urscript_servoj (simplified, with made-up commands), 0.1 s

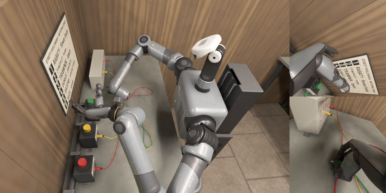R joints 81 64 -94 110 -116 96 -6, 486 -238 6, 34 0 -94, -19 -98 -6, 1, tips 16 32 108, 25 55 110, 6 44 64, -13 42 56. L joints 37 63 -1 127 -125 60 -38, 547 96 415, 52 -85 8, -80 -46 39, 96, tips 17 13 122, 29 -106 123, 6 -107 125, -18 -107 121. Torso joints 587. Base. Camera 352 567 931, -5 -68 -73, -100 1 6
right: servoj([1.4148, 1.1212, -1.6425, 1.9271, -2.0272, 1.6731, -0.1066])
right: rq_move(252)
right: set_thumb([0.016, 0.032, 0.108])
right: set_index([0.025, 0.055, 0.110])
right: set_middle([0.006, 0.044, 0.064])
right: set_ring([-0.013, 0.042, 0.056])
left: servoj([0.6377, 1.0981, -0.0127, 2.2249, -2.1875, 1.0425, -0.6571])
left: rq_move(0)
left: set_thumb([0.017, 0.013, 0.122])
left: set_index([0.029, -0.106, 0.123])
left: set_middle([0.006, -0.107, 0.125])
left: set_ring([-0.018, -0.107, 0.121])
set_torso([0.587])
set_base([0.000, 0.000, 0.0000])

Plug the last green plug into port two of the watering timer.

right: servoj([1.4211, 1.1353, -1.6378, 1.9491, -2.0340, 1.6780, -0.0827])
right: rq_move(255)
right: set_thumb([0.018, 0.038, 0.105])
right: set_index([0.024, 0.049, 0.106])
left: servoj([0.6371, 1.0984, -0.0117, 2.2259, -2.1873, 1.0429, -0.6567])
set_base([0.000, 0.000, 0.0005])
